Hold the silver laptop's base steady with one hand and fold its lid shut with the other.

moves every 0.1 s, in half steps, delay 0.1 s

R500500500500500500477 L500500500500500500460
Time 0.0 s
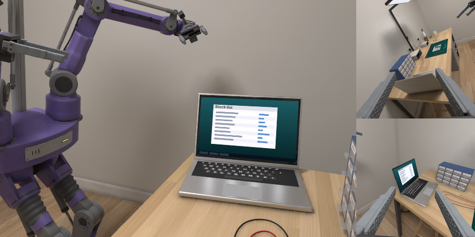C515 R435511425593527525525504403080e345460502 L517499547510518402408539498080e416468571

R513510500498498504500 L502506496504496502460
R534526498496496508500 L506512488509492508460
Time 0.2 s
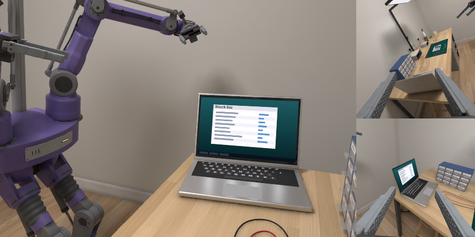C515 R435511425593528525525504403080e345460501 L517499547510518402408539497070e416468571

R555544495494494512500 L510520477516488513460
R572560491491492517500 L513528469521484517460
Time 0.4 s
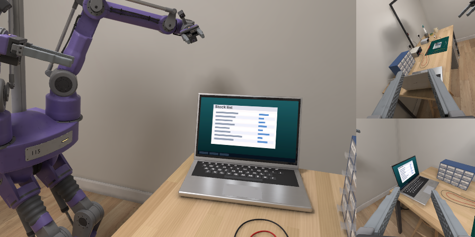C515 R440515424591531526527503404057e346459499 L518501545513523404407536496042e414467571

R579570490489492522500 L515532465525480518466
R579574490489492522500 L514532466526480520500
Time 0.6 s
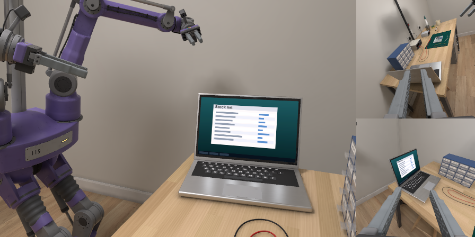C515 R448522423588539528530502405057e347459491 L520504542518532407405530492013e412466569

R578576492489492522500 L512532467525480518500
R577576490489490522500 L513532469525480518500
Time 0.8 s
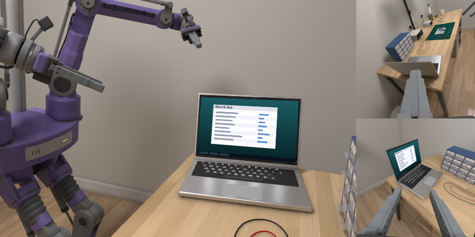C515 R457530423583547529533500406057e351459483 L521508538522543412404523488000e409465566

R574578490490490523500 L513532469525480518500
R572580491490492523500 L513532469525480518500
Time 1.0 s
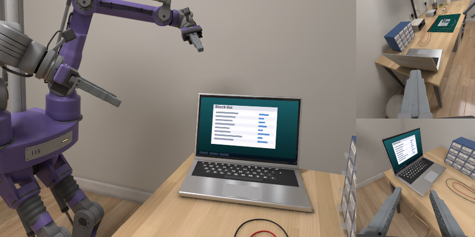C515 R466539421578555531537499407057e357460476 L523511534525553419403518482000e407464565

R571582492489492522500 L512530467526480520500
R568582492489490522500 L512530470526478520500
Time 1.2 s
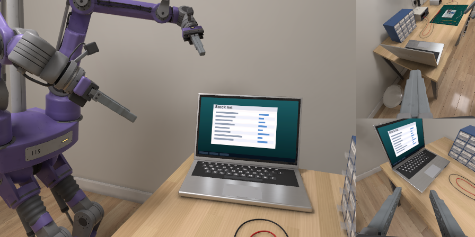C515 R474548421572563531540499408057e364462469 L524515531526562426404513476000e405463563

R565584492489490522500 L512532470525480518500
R562588494491492520500 L511530468525480518500
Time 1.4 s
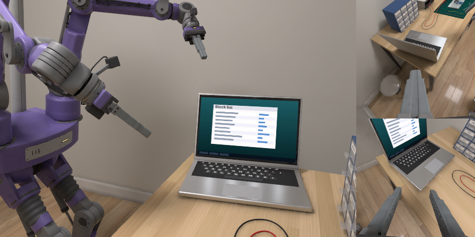C515 R481557420565570531544499410057e372466463 L526518527527571435405508469000e405463562

R558590499491492520500 L509530470525480518500
R555592502489490522500 L509530470523480520500
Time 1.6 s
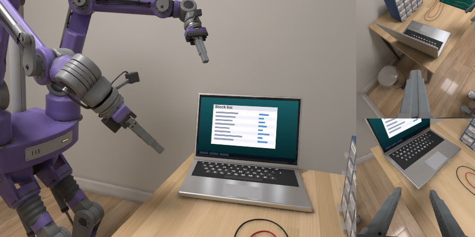C515 R488568419558575531547500412057e380471458 L527521524526579444407505463000e406464561

R545582505489492519500 L508526475521482517500
R529564507493494513500 L508520481517486512500
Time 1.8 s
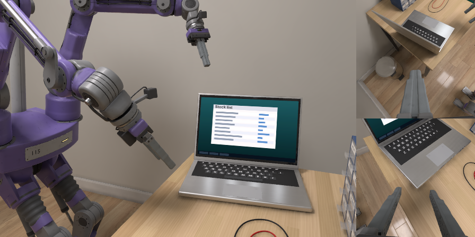C515 R494578420551581529550500414057e388477454 L528525521524585453410501456000e409465559

R512536506496496508500 L502512490509492508500
R504512502
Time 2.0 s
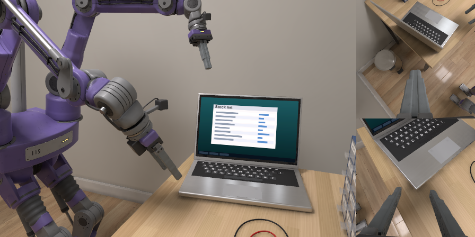C515 R497584420546584529552500415057e393482453 L529527519522589459412500452000e411466558

hold
hold
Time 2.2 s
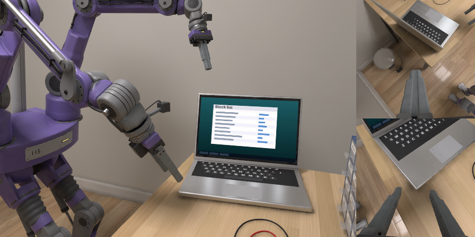C515 R497585421546584529552500415057e394483452 L529527519522589460412500452000e412466557

R500504500498502501497 L501504494
R507526502498502504500 L509522470
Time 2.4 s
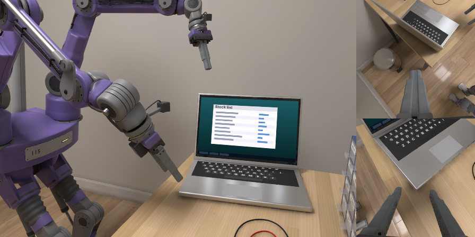C515 R497585420546584528552500415057e394483452 L528527519522589460412500452000e412466557

R515548506495500507497 L516540443
R522560508495500509500 L522552428
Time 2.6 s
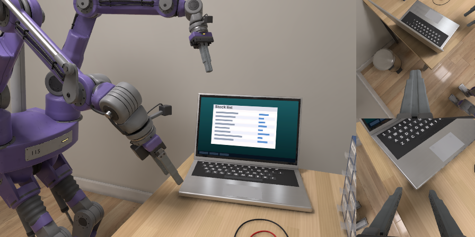C515 R498588421544585527552500414052e395484452 L530530514522589460412500452000e413467557

R524560511495500509497 L522554428
R519544511495500507500 L516544443
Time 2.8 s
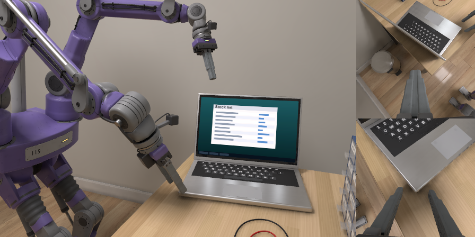C515 R501595422541588525552500414049e399488452 L532536506522589460412500452000e416469555

R512526508497500505497 L509530460500502500500
R505512503 L504516479
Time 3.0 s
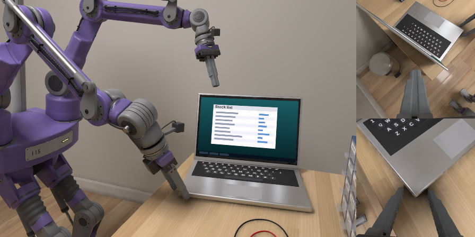C515 R503600423539589524552500414046e402491452 L534541500522589460412500452000e420471552

R501504502498500501497
hold
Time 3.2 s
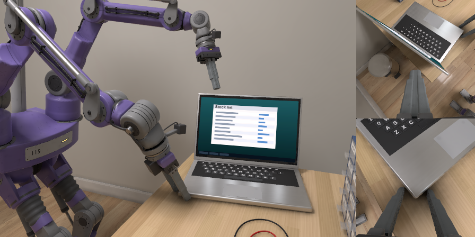C515 R503600423538589523552500414044e403492452 L534542499521589460412500453000e421472551

R501502502500500500497 L501500502
hold
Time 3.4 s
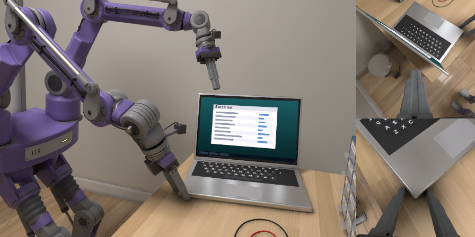C515 R503600423538590523551500414042e403492452 L534542499521589460412500453000e421472551

R502502503502498499497
L505508493
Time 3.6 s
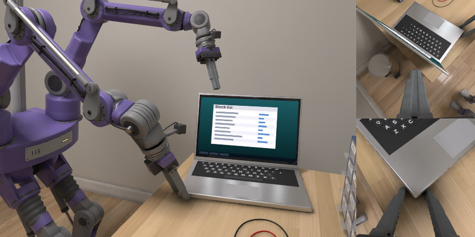C515 R503600423538590523551500414041e403492452 L534542499521589460412500453000e421472551

R502502503500500500497 L511524478
R502502503500500500500 L514532466
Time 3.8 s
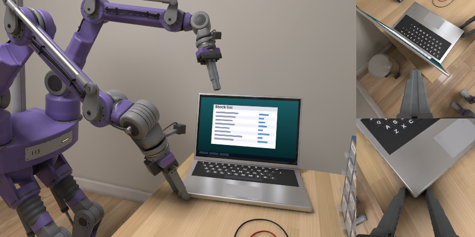C515 R503600423538590523552500414040e403492451 L535543497522589460412500453000e422473551

R504502505502500499497 L510532461
L501524456
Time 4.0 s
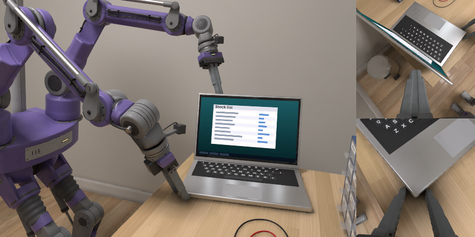C515 R502600423538590523551500414038e403492452 L536547493522589460412500453000e424475550

L492510448500502500500
L483498431499504498500
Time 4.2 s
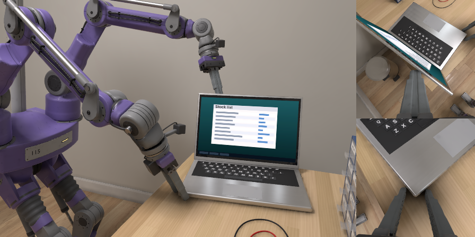C515 R502600423538590523551500414038e403492452 L536549489522589460412500453000e425476548

R505502503502498499497 L478498408497506500500
L473504393498508501500
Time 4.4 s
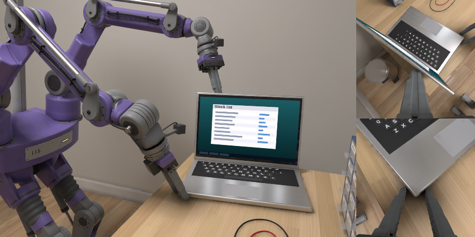C515 R502600423538590522551500414038e403492451 L534548482522589459411501454000e425476546

L471514387498508501500
L473528389498508501500
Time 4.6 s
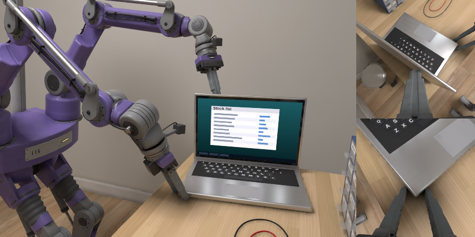C515 R502600423538590523552500414037e403492451 L532548471521589459410501456000e426478543

L472542392498510501500
L474554398498510501500
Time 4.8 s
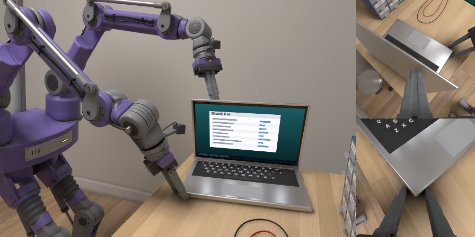C515 R502600423538590523552500414037e403492451 L529550460520588458409500459000e427480538

L476566406498508501500
L480574414500508500500
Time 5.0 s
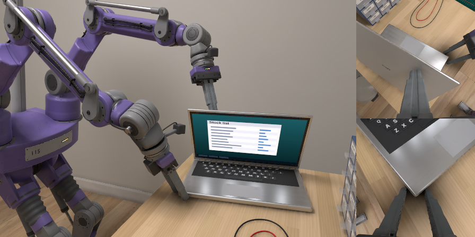C515 R502600423538590523552500414037e403492451 L526556449518588456408500461000e428484534

L480582421500508500500
L483590431500508500500
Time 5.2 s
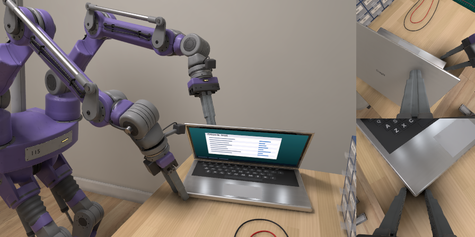C515 R502600423538590523552500414037e403492451 L524563440518588455407500464000e430488529

L487598442501508502500
L489596455501508502500
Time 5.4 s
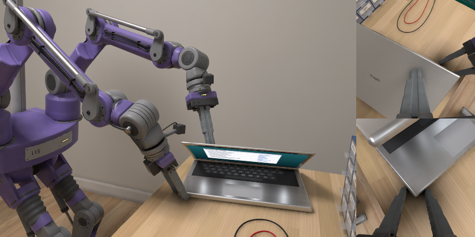C515 R502600423538590523552500414037e403492451 L522573433517588455406500466000e432493525

L492588468500508500500
L495576481500506500500
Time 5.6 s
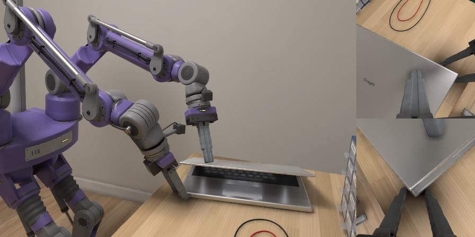C515 R502600423538590523552500414037e403492451 L521582429515588454405500469000e434499521

L497562487500504500500
L499550493500504500500
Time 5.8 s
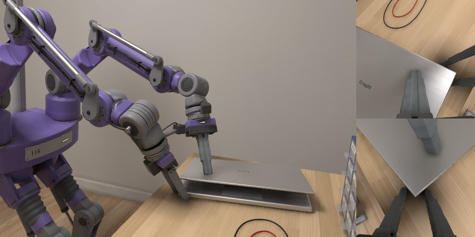C515 R502600423538590523552500414037e403492451 L521589427515588454404500471000e436502519

L499542496
L500530497
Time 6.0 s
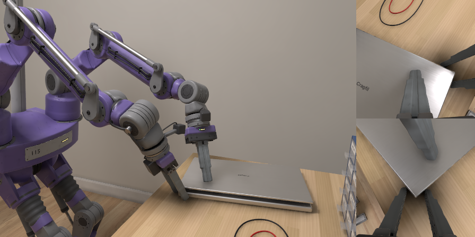C515 R502600423538590523552500414037e403492451 L520594426514587454404501472000e436505518

hold
L500518497
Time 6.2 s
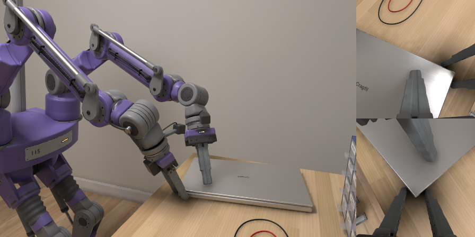C515 R502600423538590523552500414037e403492451 L520595426515587453404501472000e437506518

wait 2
R502496503500500500540 L501498507501502502540
R498486501500500500540 L501478520501502502540
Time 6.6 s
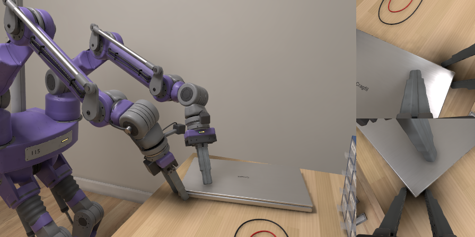C515 R502600423538590523552500414037e403492451 L520595426515587453404501472000e437506518

R487462493502500499540 L502450537500500503540
R471438483502500499529 L496432552498500501540
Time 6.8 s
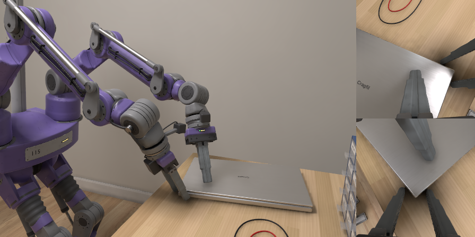C515 R502599423538590523552500414051e402491452 L521593428514587453404501473003e436504519

R464422480 L493430559500500500540
R467418481 L493438562500500500540
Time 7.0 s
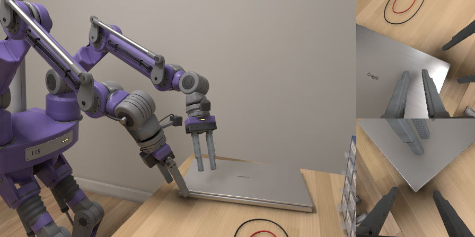C515 R499593421538590523552500414076e398487452 L520585434513587453404500472032e434497523

R472430481 L494452551500500500534
R479446486 L496468537
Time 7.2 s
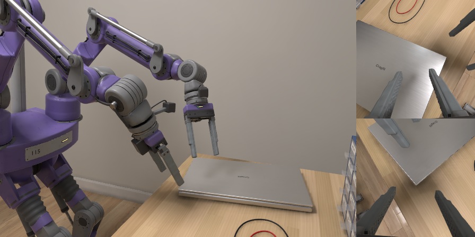C515 R495583419538589523552500414080e394482454 L519578441513587453404500472061e432490528

R488470494 L498484520
hold
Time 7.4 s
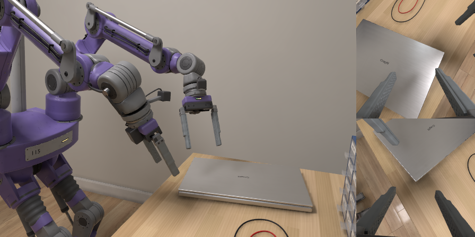C515 R493577417538590523552500414080e391479455 L519574445514587453404500472080e430487531

hold
R502502499
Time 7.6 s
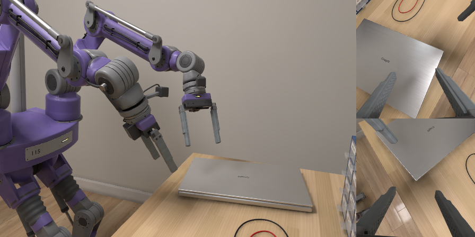C515 R492576417538589523552500414080e390479455 L519574446514587453404500472080e429486531

hold
hold
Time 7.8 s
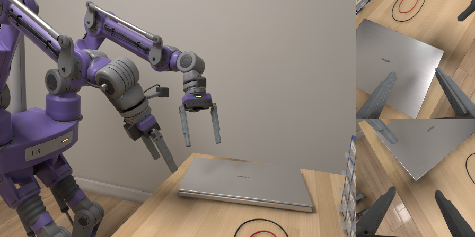C515 R493576417538589523552500414080e390479455 L519574446514587453404500472080e430486531

hold
hold
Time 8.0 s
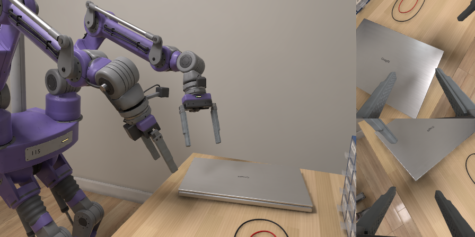C515 R492576417538589523552500414080e390479455 L519574446514587453404500472080e430486531

hold
hold
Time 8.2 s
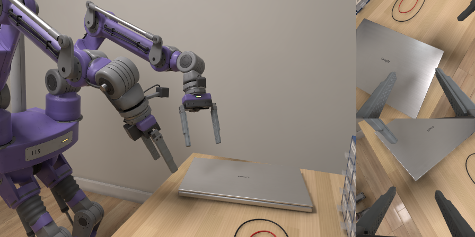C515 R493576417538589523552500414080e390479455 L519574446514587453404500472080e430486531

hold
hold
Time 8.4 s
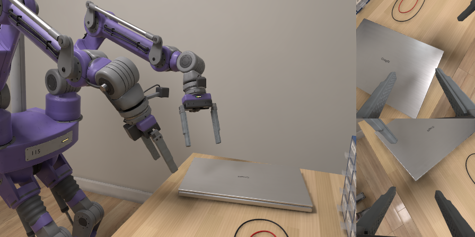C515 R493576417538589523552500414080e390479455 L519574446514587453404500472080e430486531

done
